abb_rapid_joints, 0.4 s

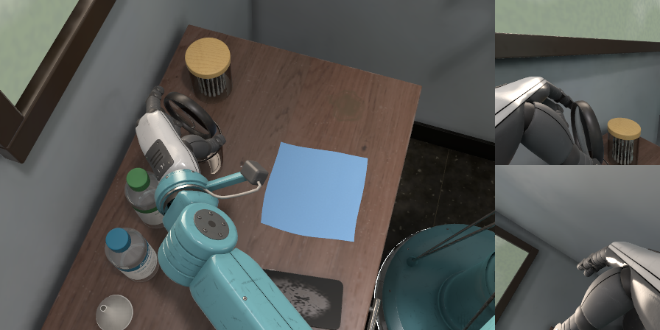R joints 1 24 -13 144 28 -52 103, 417 -88 276, 33 94 -3, 90 -33 -28, 96, tips 15 -12 123, 21 106 124, 4 106 125. L joints -36 52 39 102 109 -26 -7, 416 512 162, 55 -50 -66, -82 -46 -34, 63, tips 15 6 124, 16 -100 125, 6 -44 74. Torso joints 366. Camera 68 575 763, 37 -16 -91, -44 -90 -2
T_ROB_R: MoveAbsJ [1.1,24.0,-12.5,143.8,28.4,-51.6,103.4], vmax, fine, tool0;
T_ROB_R: g_MoveTo 96.0;
T_ROB_R: Set_thumb [15.0,-12.0,123.1];
T_ROB_R: Set_index [21.2,105.6,124.3];
T_ROB_R: Set_middle [4.0,106.3,125.3];
T_ROB_L: MoveAbsJ [-35.6,51.7,38.5,101.7,109.0,-26.1,-7.4], vmax, fine, tool0;
T_ROB_L: g_MoveTo 63.4;
T_ROB_L: Set_thumb [15.3,6.5,124.0];
T_ROB_L: Set_index [15.6,-100.2,124.9];
T_ROB_L: Set_middle [6.1,-43.8,74.3];
Set_torso [366.5];

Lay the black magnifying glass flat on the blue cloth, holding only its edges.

T_ROB_L: MoveAbsJ [-35.7,51.8,38.5,101.8,108.9,-26.0,-7.3], vmax, fine, tool0;
T_ROB_L: g_MoveTo 45.7;
T_ROB_L: Set_thumb [15.3,-4.6,124.5];
T_ROB_L: Set_index [15.6,-89.7,124.9];
T_ROB_L: Set_middle [6.1,-43.7,74.2];
